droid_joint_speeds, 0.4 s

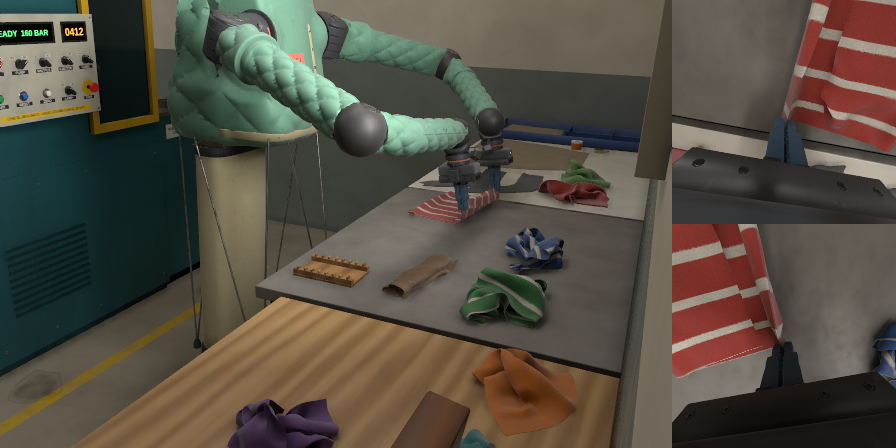R joints 72 22 -97 108 58 -83 5, 655 86 856, 20 -2 -98, 98 -7 20, 3. L joints 68 64 -91 117 62 -70 -36, 675 336 859, 19 -1 -98, -98 7 -19, 3. Torso joints 756. Base. Camera 1228 -1631 1393, -48 82 -32, 86 51 2

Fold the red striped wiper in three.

[0.04, -0.03, -0.17, 0.29, -0.50, -0.15, 0.38, 0.95, -0.14, 0.20, 0.00, 0.32, -0.60, 0.23, 0.33, 0.95, 0.000, 0.000, 0.000, 0.000]
